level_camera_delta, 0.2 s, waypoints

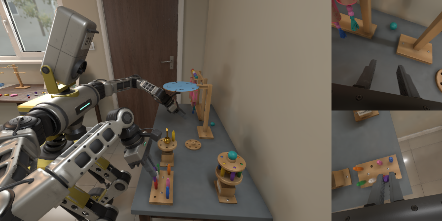R -45 393 380, 42 91 -5, -11 0 -99, 11. L 112 435 868, 72 69 3, 4 0 -100, 42. Base. Camera 513, 0 42 91, 100 1 0

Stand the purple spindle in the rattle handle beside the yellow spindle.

R502461529500500500489 L500500500500500500500 B500500500
